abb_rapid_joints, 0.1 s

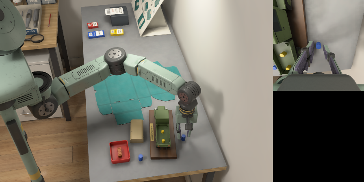R joints -9 99 89 79 81 92 48, 735 -307 46, 0 0 -100, 88 -47 0, 30. Torso joints 600. Base. Camera 145 -1025 1183, 33 64 -69, 88 -47 -2
MoveAbsJ [-8.9,98.7,89.5,79.3,81.5,92.1,47.6], vmax, fine, tool0;
g_MoveTo 30.0;
Set_torso [600.5];
Set_base [0.0,0.0,0.0];

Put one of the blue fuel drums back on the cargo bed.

MoveAbsJ [-9.0,98.1,89.9,79.5,81.9,91.5,47.4], vmax, fine, tool0;
Set_base [-0.1,0.0,0.0];
